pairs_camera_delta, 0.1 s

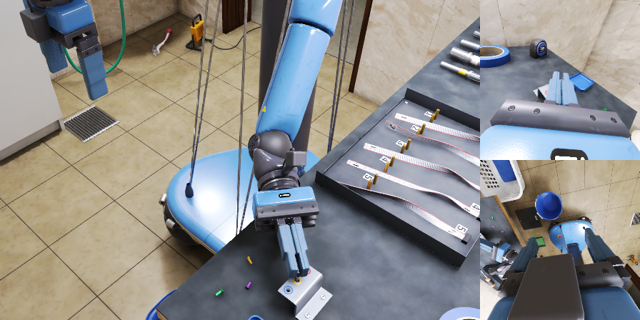R -245 -127 701, 0 72 70, -74 -47 48, 94. L 84 155 680, 14 78 -61, -99 10 -11, 6. Camera 645, 0 -72 -70

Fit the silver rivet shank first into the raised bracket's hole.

R: position x=+0 y=+0 z=+0 | L: position x=+0 y=+2 z=+2 grip=-5
